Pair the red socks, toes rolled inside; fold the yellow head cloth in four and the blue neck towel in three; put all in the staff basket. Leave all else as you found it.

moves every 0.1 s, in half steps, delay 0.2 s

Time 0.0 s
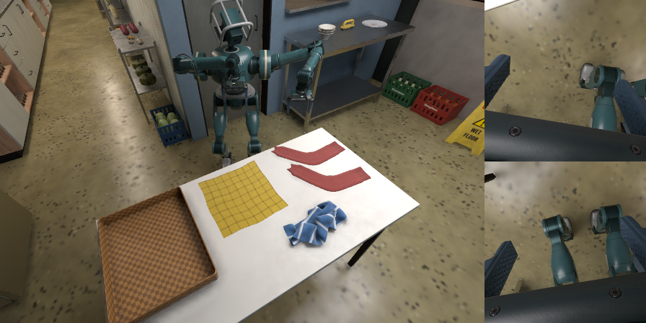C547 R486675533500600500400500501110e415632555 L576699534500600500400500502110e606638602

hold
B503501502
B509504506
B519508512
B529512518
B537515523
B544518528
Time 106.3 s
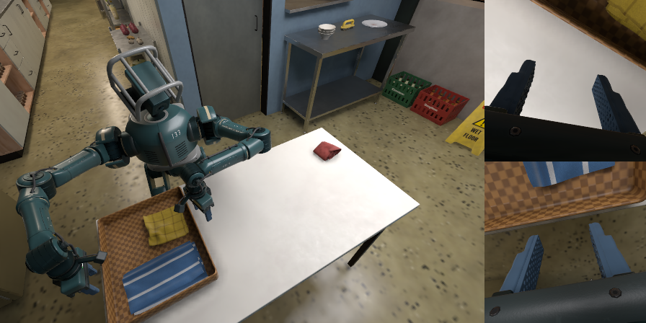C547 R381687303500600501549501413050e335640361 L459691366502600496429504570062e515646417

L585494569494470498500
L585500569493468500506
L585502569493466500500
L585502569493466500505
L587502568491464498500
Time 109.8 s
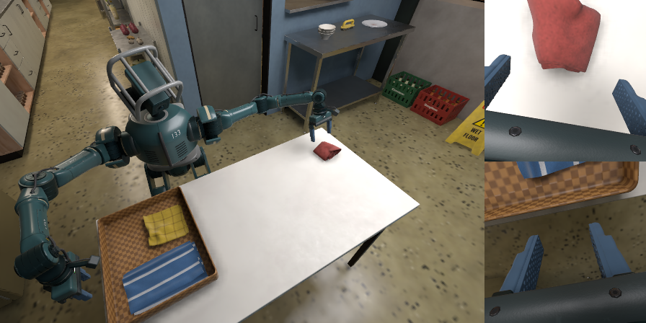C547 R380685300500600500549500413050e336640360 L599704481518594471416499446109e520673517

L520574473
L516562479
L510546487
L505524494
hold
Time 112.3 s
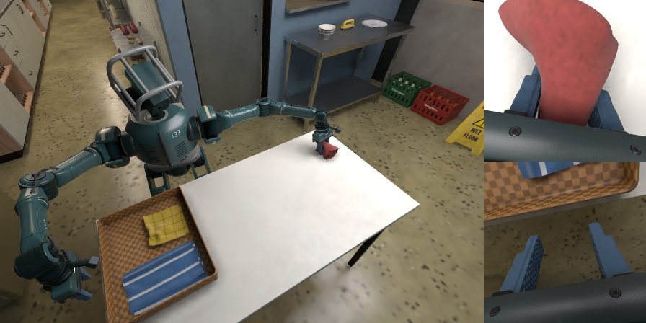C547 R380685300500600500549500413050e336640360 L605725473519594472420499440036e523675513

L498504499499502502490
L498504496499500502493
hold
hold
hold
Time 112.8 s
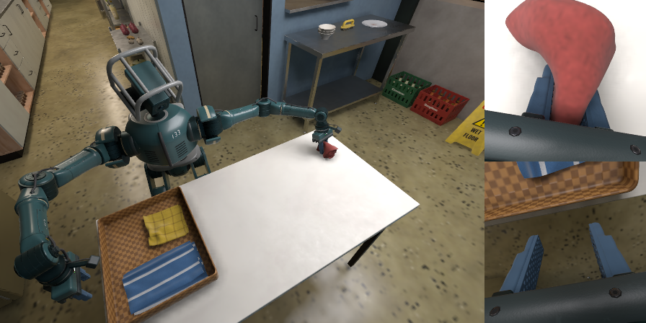C547 R380685300500600500549500413050e336640360 L605725473519594471420498441021e523675513

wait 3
L496466495
L491430488
L477412478502502501500
L460412467502504501500
L440428457503510500500
L423446449504516501500e489504514
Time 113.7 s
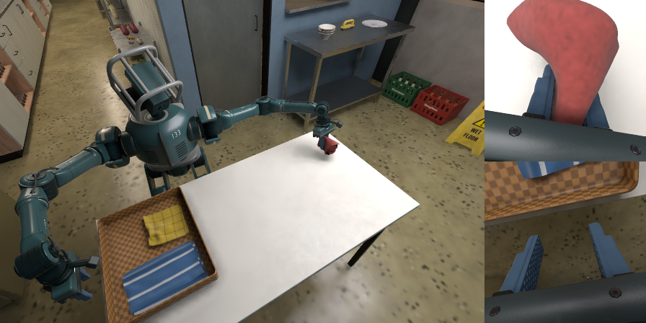C547 R380685300500600500549500413050e336640360 L602712470518594471419498441021e523673513

L414458445504520501500e492508511
L409466444504524501500e493504510
L407472444504526501500e496500505
L407474444503526502500e499500502
L405478443503526502500e504500495
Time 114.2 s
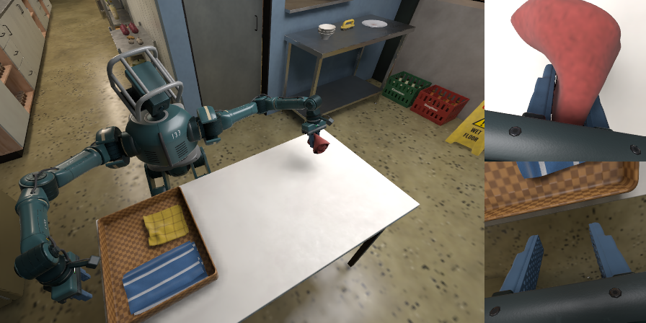C547 R380685300500600500549500413050e336640360 L581697457515595473411501454021e520673517

L403480442503526502500e508500489
L405480440503526502500e514496481
L405482440503528502500e518494476
L402486441502528504500
L402486441502528504500
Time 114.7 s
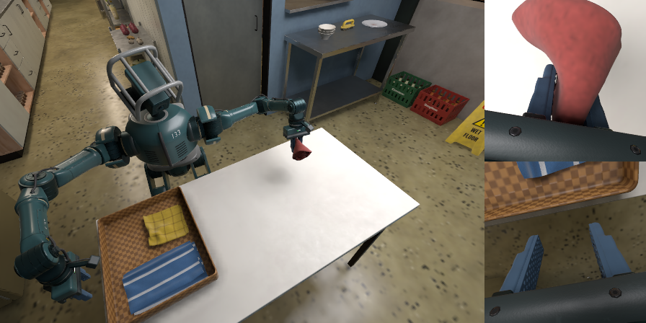C547 R380685300500600500549500413050e336640360 L555691441508596474403502476020e521673515

L401488442502528504500
L401490442502528504500
L401490442500526503500
L402492441500526503500
L401494442500526503500
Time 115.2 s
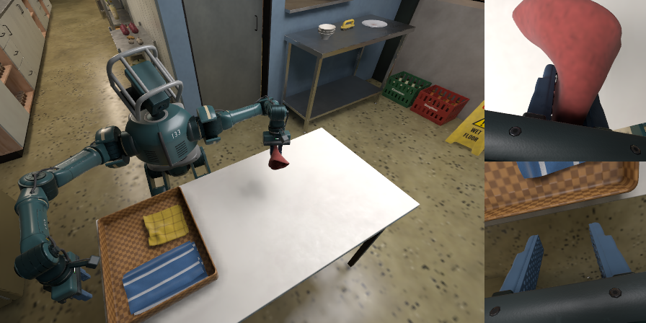C547 R380685300500600500549500413050e336640360 L528687426500597476400501502020e528669506

L401498442500526503500
L401500442500526503500
L399500444499528504500
L398500446499528504500e509470402
L399500444498528503500e500464397
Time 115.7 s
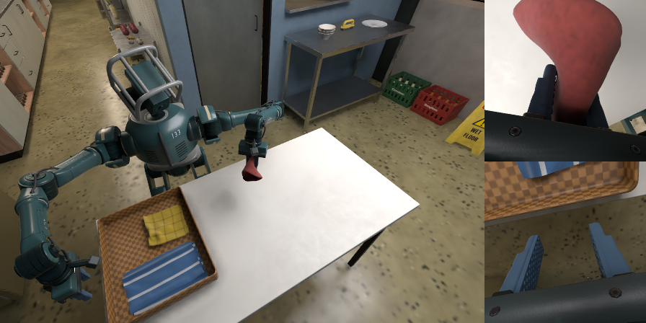C547 R380685300500600500549500413050e336640360 L501686410494597478403499525020e536662484

L399500444498530503500
L400502447498530503500
L400502447496528505500
L398502446496528505500
L398502446495528504500
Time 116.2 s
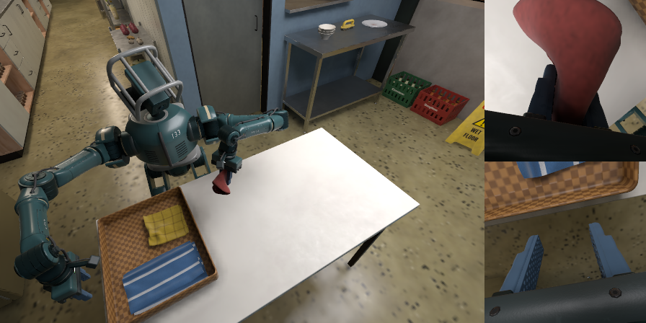C547 R380685300500600500549500413050e336640360 L473687396486597481414498551020e535654454

L400504447495528504500e450484404
L400504447495528504500e445488411
L400504447495526504500e437490415
L400506447495524504500
L401506445494522505500
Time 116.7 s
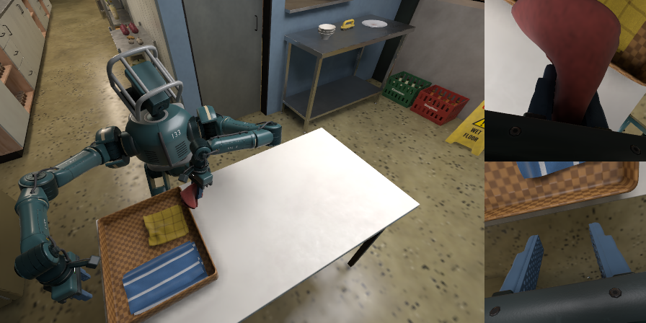C547 R380685300500600500549500413050e336640360 L445688381478596482430497572020e523650425

L401506445494520505500
L403508446495518504500
L403510446496516502500e414500445
L404512445496512502500e411498452
L405516443e404502458
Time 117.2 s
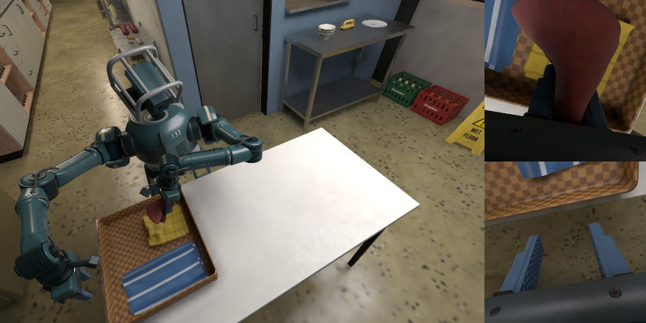C547 R380685300500600500549500413050e336640360 L418689367472595484446498584020e502650405

L407524444e404508465
L411538448
L419552451497500500500
L430568460
L442582474
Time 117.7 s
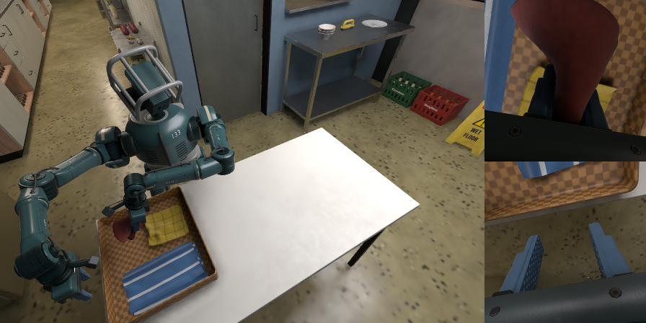C547 R380685300500600500549500413050e336640360 L391696353470594485451499587020e475652393

L455586503
L463580529e480532497
L474564538e493518500
L483544532
L491522518
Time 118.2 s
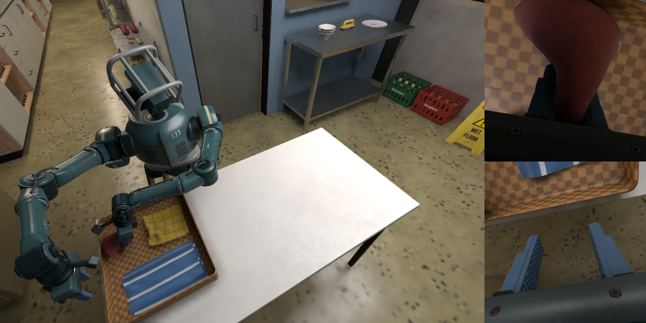C547 R380685300500600500549500413050e336640360 L375717351470594484451499587020e461663391

hold
hold
hold
hold
hold
hold
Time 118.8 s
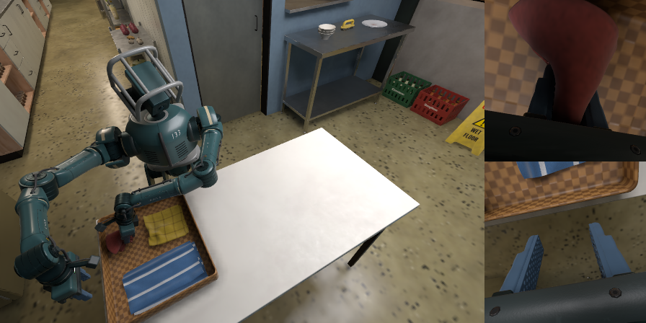C547 R380685300500600500549500413050e336640360 L373722356470594484451499587020e460665390

hold
L500502500500500500518
L503502500500500500538
L500502500
L498500499500500500540
L500500500500500500539
L502498501500500500540
L500496500500500500539
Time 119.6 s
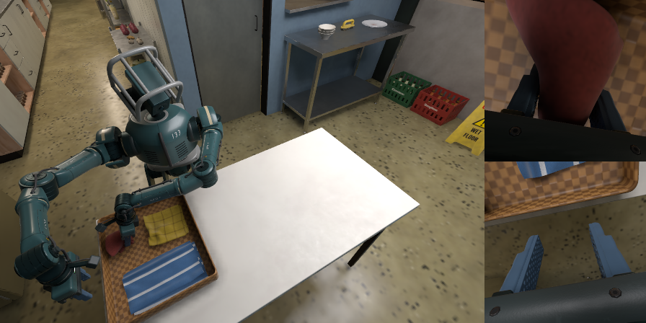C547 R380685300500600500549500413050e336640360 L373723356470594484451499587048e460665390

L500490500500500500532
L502464501
L505434504500500500516
L512416507
L522408511
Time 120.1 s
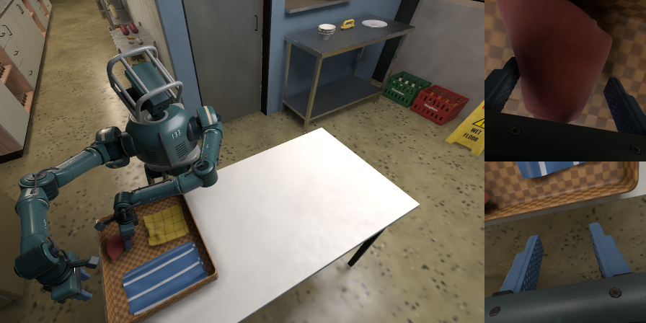C547 R380685300500600500549500413050e336640360 L373719356470594484451499587093e461663391

L537410518501500498500e534448508
L549418525502500497500e542448511
L563430530505500494500
L575440534506500492500
L581450536504502491500
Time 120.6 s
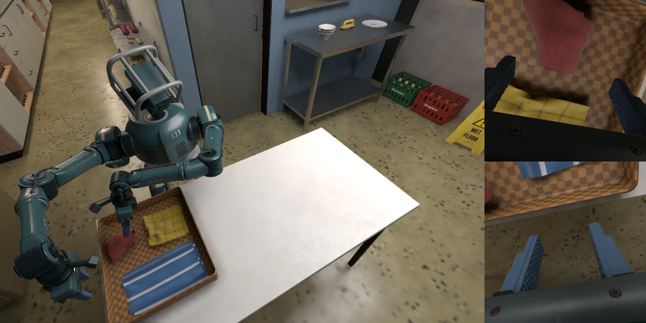C547 R380685300500600500549500413050e336640360 L382695360471594484451500587100e468650393

L585458537506502489500
L589464538506500489500e565476527
L591468539506500489500e564476531
L588474539508500489500e563484533
L583480535507500490500
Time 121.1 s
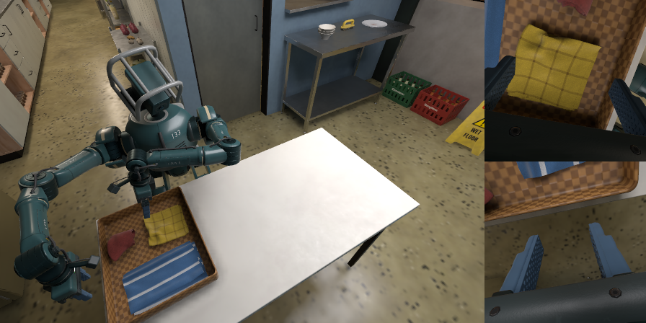C547 R380685300500600500549500413050e336640360 L404681370479597488451500587100e486643399

L571486529506500492500
L553492523505500494500
L526496512504500495500
L508500503
hold
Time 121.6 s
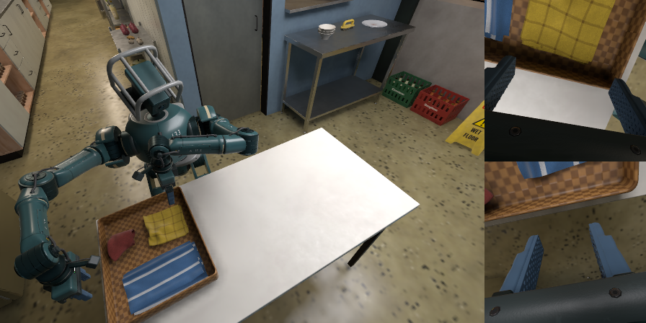C547 R380685300500600500549500413050e336640360 L424676379487599493451500587100e500641407

hold
hold
hold
hold
hold
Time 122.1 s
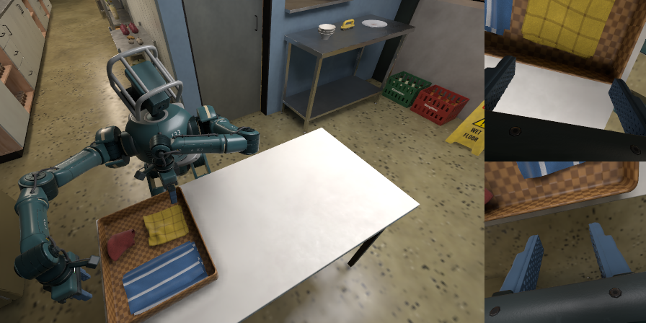C547 R380685300500600500549500413050e336640360 L425676379488599493451500587100e501640407

hold
hold
hold
hold
hold
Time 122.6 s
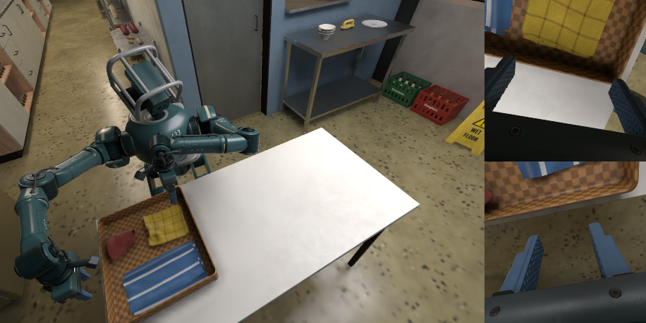C547 R380685300500600500549500413050e336640360 L425676379488599494451500587100e501641407

done
